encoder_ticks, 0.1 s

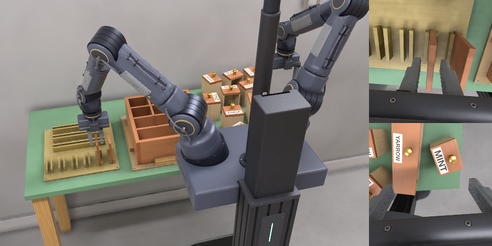R joints 6 3 5 126 -26 53 14, 320 -256 245, 0 0 -100, 1 -100 0, 110. L joints 59 27 13 107 -34 36 -23, 310 501 98, 0 0 -100, -1 -100 0, 28. Torso joints 576. Base. Camera -1039 509 1147, 78 -21 -59, -26 -97 0
2120,2080,2104,3484,1756,2657,2207,110,2721,2359,2196,3262,1660,2456,1787,28,576,0,0,2048

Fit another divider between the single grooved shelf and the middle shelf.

2120,2080,2104,3484,1756,2657,2207,110,2717,2375,2187,3261,1650,2439,1795,28,576,0,0,2048
